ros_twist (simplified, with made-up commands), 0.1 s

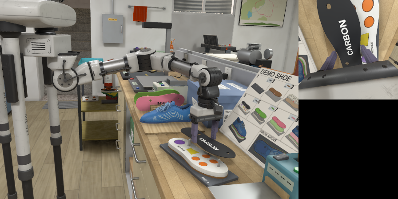R 810 -186 72, 1 0 -100, -90 -45 -1, 75. Base. Camera 626 -1043 445, -2 96 -27, 100 4 4

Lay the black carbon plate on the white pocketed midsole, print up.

twist: {linear: {x: -0.097, y: -0.094, z: 0.021}, angular: {x: 0.00, y: -0.01, z: 0.08}}
gripper: {position: 0.066}
cmd_vel: {linear: {x: 0.000, y: 0.000}, angular: {z: 0.00}}
